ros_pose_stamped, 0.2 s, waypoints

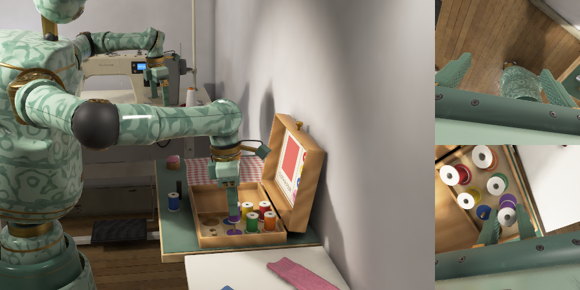R 532 -382 82, 13 -3 -99, -22 -98 0, 27. L 407 391 145, 9 3 -99, 29 -96 -1, 110. Base. Camera 327 -1482 619, 14 93 -33, 99 -15 0
right_pose: {position: {x: 0.5319, y: -0.3824, z: 0.0822}, orientation: {x: 0.992, y: -0.108, z: 0.067, w: 0.009}}
right_gripper: {position: 0.0266}
left_pose: {position: {x: 0.4066, y: 0.3913, z: 0.1451}, orientation: {x: -0.988, y: -0.147, z: -0.049, w: 0.010}}
left_gripper: {position: 0.1100}
base: {forward: 0.0000, left: 0.0000, turn_left: 0.000}

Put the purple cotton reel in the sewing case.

right_pose: {position: {x: 0.5330, y: -0.3824, z: 0.0747}, orientation: {x: 0.992, y: -0.109, z: 0.068, w: 0.009}}
right_gripper: {position: 0.0207}
left_pose: {position: {x: 0.4066, y: 0.3915, z: 0.1449}, orientation: {x: -0.988, y: -0.147, z: -0.049, w: 0.010}}
